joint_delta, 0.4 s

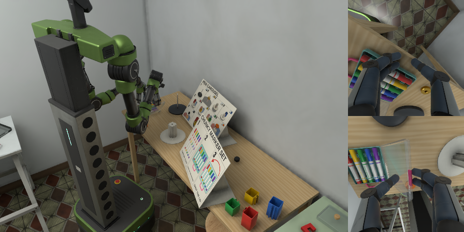R joints -20 3 122 27 -97 136, 447 -50 137, 2 -8 -100, -31 -95 7, 25, tips 0 -23 146, 12 19 146, -12 19 145. L joints -7 2 102 -13 -66 -159, 539 184 22, 0 -1 -100, 98 21 0, 22, tips 0 19 145, 12 -18 147, -12 -21 147. Torso joints 595. Base. Camera -739 -1257 1169, 62 55 -56, 64 -76 -3

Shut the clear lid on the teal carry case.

R299709249214350567501t500500500i500501501m500500501 L680516576626431427501t500500500i500500500m500501500
